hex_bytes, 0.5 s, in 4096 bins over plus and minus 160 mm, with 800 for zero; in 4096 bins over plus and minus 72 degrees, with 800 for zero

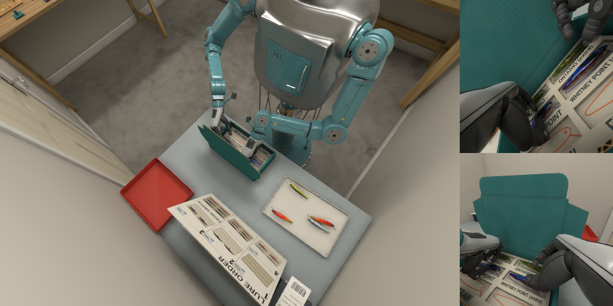R -112 930 501, 44 77 -46, -64 -8 -76, 8, tips 15 30 124, 16 64 126, 6 43 74. L -7 990 397, 9 98 -19, 63 9 78, 9, tips 18 -29 106, 18 -63 108, 6 -44 72. Base. Camera 1005, -10 91 40, 99 11 0

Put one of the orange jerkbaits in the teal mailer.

800800800800800800E928008008008008008008008008007B9818698800800800E78800800800800800800800800800800800800
